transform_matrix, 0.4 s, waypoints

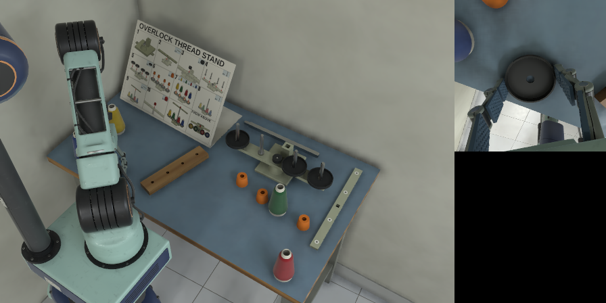R 305 334 781, 0 0 -100, 65 -76 0, 79. Base. Camera -353 -582 2083, 54 37 -75, 56 -83 -1
matrix: 0.759 0.651 -0.004 0.305 0.651 -0.759 -0.004 0.334 -0.006 0.001 -1.000 0.781; gripper: 0.079
base: 0.000 0.000 0.000

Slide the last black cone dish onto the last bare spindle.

matrix: 0.971 0.240 -0.004 0.386 0.241 -0.971 0.003 0.232 -0.003 -0.004 -1.000 0.855; gripper: 0.075
